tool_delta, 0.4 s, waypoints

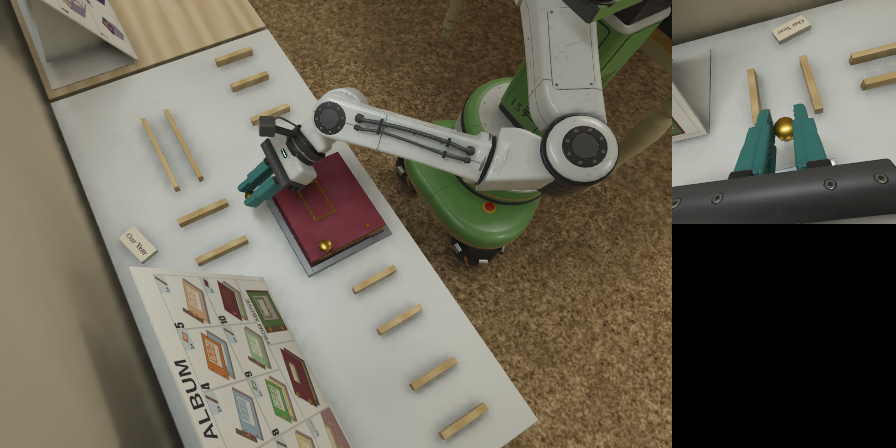R -110 688 382, -71 62 -35, -44 0 90, 21. Base. Camera 773, 6 90 43, 100 -6 0

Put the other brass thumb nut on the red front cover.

R426410397504500497489 B500500500
